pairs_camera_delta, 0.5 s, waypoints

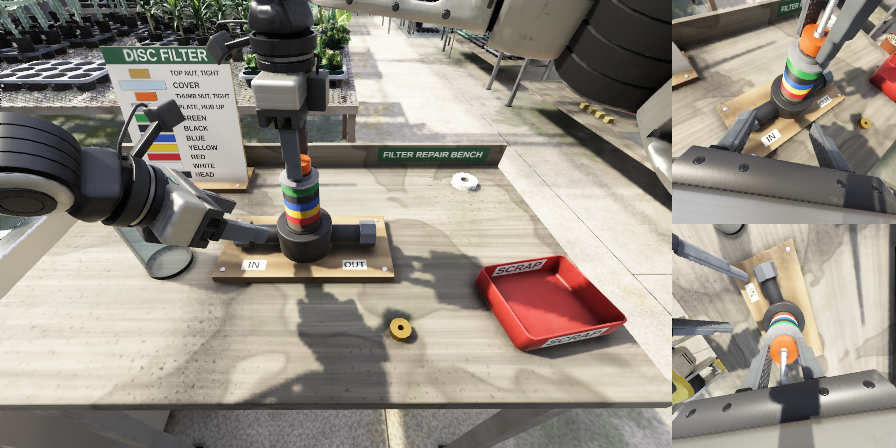R -54 -88 392, 0 72 69, 12 -68 72, 35. L -132 -7 387, 49 17 85, 71 49 -51, 75. Base. Head 0 43. Camera 391, 0 -73 -69

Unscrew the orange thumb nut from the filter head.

R: position x=+0 y=-3 z=-3 rotation rx=-0.1 ry=-46.2 rz=-43.7 grip=-10 | L: position x=+0 y=+0 z=+0 | base forward=+0 left=+0 turn_left=+0.0
